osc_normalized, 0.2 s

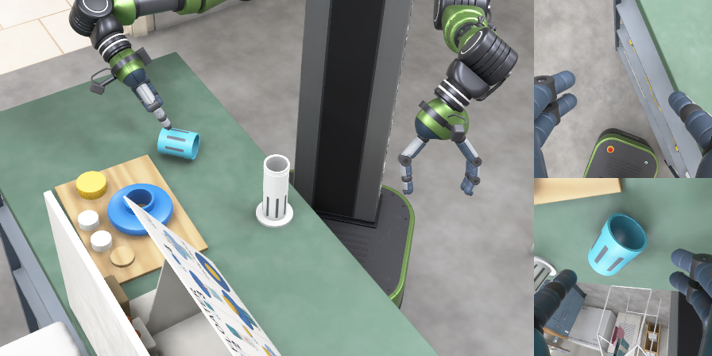R 411 -325 994, 1 48 -88, -79 -54 -30, 87, tips 0 -53 145, 12 52 146, -12 52 146. L 547 235 1071, 45 13 -88, 29 -96 0, 86, tips 0 52 145, 12 -51 147, -12 -51 147. Base. Camera 1631 163 2145, -68 -15 -72, -23 97 3

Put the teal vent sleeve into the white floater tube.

[0.022, -0.054, -0.032, 0.186, 0.188, -0.216, -0.38, 0.000, 0.000, 0.000, 0.000, 0.000, 0.000, 0.000, 0.000, 0.000, 0.000, 0.000, 0.000, 0.000, 0.000, 0.000, -0.37, 0.000, 0.000, 0.000, 0.000, 0.000, 0.000, 0.000, 0.000, 0.000, 0.000, 0.000, 0.000]
